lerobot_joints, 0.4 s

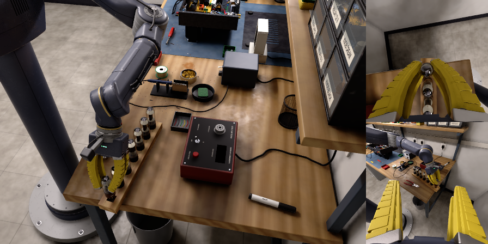R joints 4 38 47 133 -112 117 -54, 379 -376 1156, 54 77 -36, 79 -60 -11, 110. L joints 71 3 -89 80 -130 69 -14, 599 -205 893, 14 -45 -88, -96 -29 0, 19. Camera 1008 -489 1609, -36 60 -72, 86 51 0
{"right_j1.pos": 4.0, "right_j2.pos": 37.7, "right_j3.pos": 46.9, "right_j4.pos": 133.0, "right_j5.pos": -111.8, "right_j6.pos": 117.0, "right_j7.pos": -53.7, "right_grip.pos": 100, "left_j1.pos": 71.2, "left_j2.pos": 2.9, "left_j3.pos": -88.8, "left_j4.pos": 79.8, "left_j5.pos": -129.9, "left_j6.pos": 69.4, "left_j7.pos": -14.3, "left_grip.pos": 17}

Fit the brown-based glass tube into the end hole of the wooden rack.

{"right_j1.pos": 4.0, "right_j2.pos": 37.7, "right_j3.pos": 46.9, "right_j4.pos": 133.0, "right_j5.pos": -111.8, "right_j6.pos": 117.0, "right_j7.pos": -53.7, "right_grip.pos": 100, "left_j1.pos": 70.2, "left_j2.pos": 3.1, "left_j3.pos": -89.1, "left_j4.pos": 79.7, "left_j5.pos": -130.6, "left_j6.pos": 68.2, "left_j7.pos": -14.1, "left_grip.pos": 9}
